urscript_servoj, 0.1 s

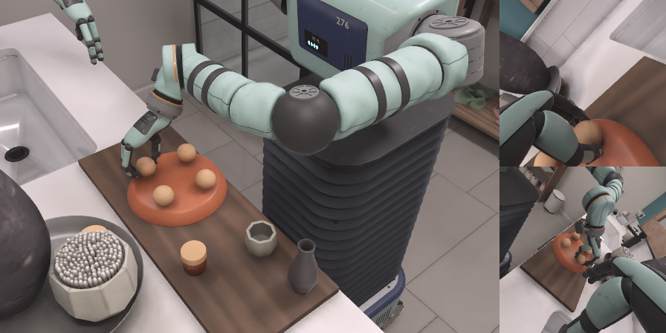R joints 103 88 -90 93 -63 85 88, 481 -299 197, 0 0 -100, 7 100 0, 81, tips 13 -10 103, 18 89 104, 3 90 105. L joints 98 23 -82 94 86 -105 133, 505 -63 62, 0 0 -100, -99 -10 0, 29, tips 13 -19 104, 17 -60 105, 3 -61 104. Torso joints 228. Base. Camera 771 604 696, -45 -58 -68, -79 61 0
servoj([1.8041, 1.5404, -1.5716, 1.6204, -1.1064, 1.4790, 1.5318]) # right
rq_move(0) # right
set_thumb([0.013, -0.010, 0.103]) # right
set_index([0.018, 0.089, 0.104]) # right
set_middle([0.003, 0.090, 0.105]) # right
servoj([1.7025, 0.4060, -1.4280, 1.6423, 1.5077, -1.8311, 2.3293]) # left
rq_move(163) # left
set_thumb([0.013, -0.019, 0.104]) # left
set_index([0.017, -0.060, 0.105]) # left
set_middle([0.003, -0.061, 0.104]) # left
set_torso([0.228])
set_base([0.000, 0.000, 0.0000])

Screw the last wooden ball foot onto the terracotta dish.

servoj([1.8019, 1.5398, -1.5726, 1.6177, -1.1059, 1.4793, 1.5283]) # right
servoj([1.6050, 0.5196, -1.3543, 1.7287, 1.3281, -1.5119, 1.7524]) # left
rq_move(210) # left
set_thumb([0.015, -0.048, 0.093]) # left
set_index([0.017, -0.039, 0.098]) # left
set_middle([0.004, -0.052, 0.102]) # left
